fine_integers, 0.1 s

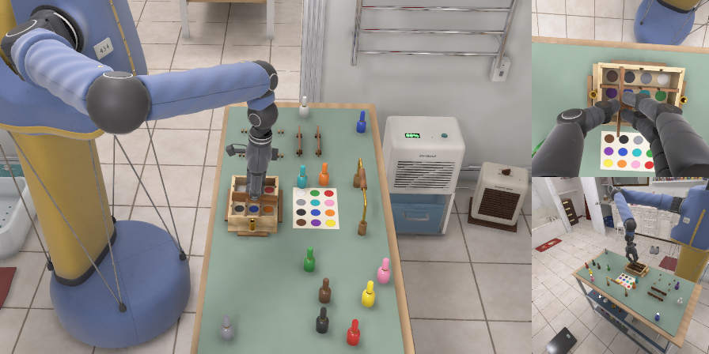R 658 -203 104, -8 -3 -100, -29 96 0, 0, tips 0 -11 176, 15 11 178, -15 11 178. Base. Camera 1114 -1448 1309, -24 71 -66, 95 32 0
65803,-20320,10406,4456,-30237,226,0,0,-1135,17607,1517,1078,17786,-1517,1056,17792,0,0,0

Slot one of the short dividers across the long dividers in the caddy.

65729,-20453,10360,4476,-30280,-76,0,0,338,16904,1517,-52,17341,-1517,-183,17257,0,0,-1
